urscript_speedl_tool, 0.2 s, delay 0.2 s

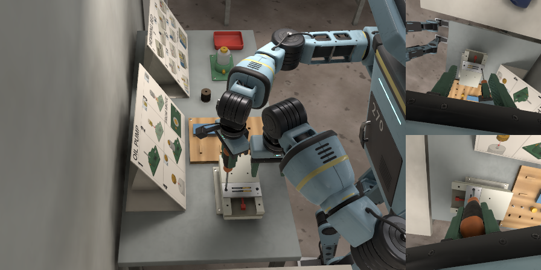R 101 967 767, 0 100 0, -43 0 90, 29. L 185 846 637, 0 100 9, -100 0 -5, 60. Base. Camera 1193, 2 75 66, 100 -3 0

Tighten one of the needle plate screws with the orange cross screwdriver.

speedl(in_tool([0.001, 0.007, 0.004, -0.01, -0.02, 2.00]), a=5) # right
rq_move(255) # right
speedl(in_tool([0.000, 0.000, 0.000, 0.00, 0.00, 0.00]), a=5) # left
rq_move(115) # left
set_base([0.000, 0.000, 0.00])
